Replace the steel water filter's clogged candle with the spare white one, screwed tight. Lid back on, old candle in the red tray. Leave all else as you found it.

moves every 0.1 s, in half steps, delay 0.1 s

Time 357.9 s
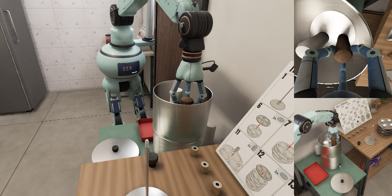C528 R530574383500600500500500400044t500471646i526515646m473515646e495478456

R499500498500380500500
R499500498500380500500
R502500499498380501500
R502500499497382499500
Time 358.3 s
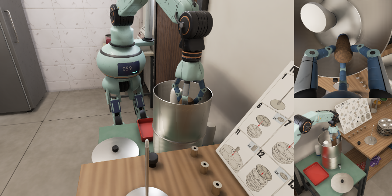C528 R529574382500600500579500439044t500471646i526515646m474515646e495478456

R502500499499380498500
R502500499498382501500
R502500499498380501500
R500500500498380501500i465478477m536482478
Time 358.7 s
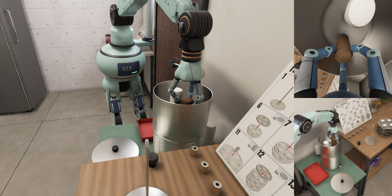C528 R529574382500600500597500524044t500471646i526515646m474515646e495478456

R501500502499382498500
R501498502499382498500
R501498502500382500500
R501496502498380501500
